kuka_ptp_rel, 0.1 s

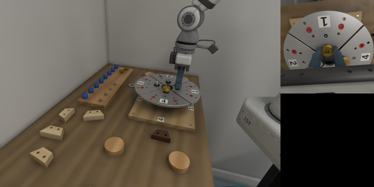R joints 32 15 134 0 31 168, 370 -192 117, 0 0 -100, 34 94 0, 27. Torso joints 554. Base. Camera 575 338 388, -10 -86 -51, -99 9 6

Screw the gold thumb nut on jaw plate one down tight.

PTP_REL {A1 0.02, A2 0.00, A3 0.00, A4 0.03, A5 -0.02, A6 -1.73}
GRIP(36.8)
